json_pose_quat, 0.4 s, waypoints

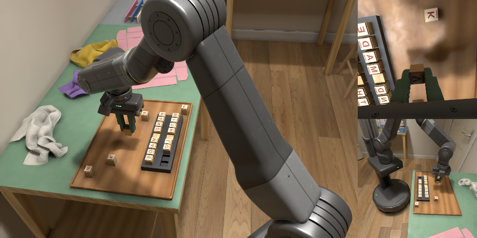R 613 103 882, 0 0 -100, 75 66 0, 21. Base. Camera -50 338 1552, 61 -39 -69, -58 -82 -5
{"arm": {"position": [0.613, 0.103, 0.882], "rotation": [0.000, -0.410, -0.912, 0.001], "gripper": 0.021}, "base": [0.000, 0.000, 0.000]}

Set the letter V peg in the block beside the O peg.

{"arm": {"position": [0.580, 0.091, 0.884], "rotation": [0.000, -0.728, -0.686, 0.001], "gripper": 0.000}}
